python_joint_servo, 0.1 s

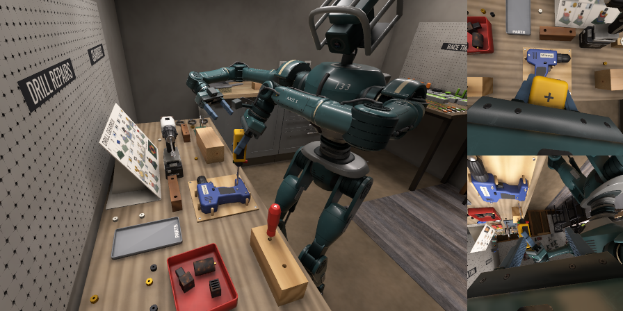R joints 80 84 -80 102 149 -84 -87, 357 -288 269, -17 85 -50, -98 -20 -1, 78. L joints 96 12 -89 107 70 -79 69, 436 -75 233, 42 -24 -88, -48 -88 0, 42. Torso joints 425. Base. Camera 844 475 592, -51 -70 -50, -82 57 3
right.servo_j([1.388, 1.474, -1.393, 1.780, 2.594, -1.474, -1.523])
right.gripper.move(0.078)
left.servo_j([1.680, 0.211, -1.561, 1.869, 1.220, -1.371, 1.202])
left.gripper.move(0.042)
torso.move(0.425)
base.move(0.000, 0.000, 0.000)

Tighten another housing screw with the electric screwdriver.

right.servo_j([1.386, 1.475, -1.394, 1.781, 2.594, -1.473, -1.525])
left.servo_j([1.696, 0.165, -1.568, 1.872, 1.233, -1.356, 1.202])
left.gripper.move(0.032)
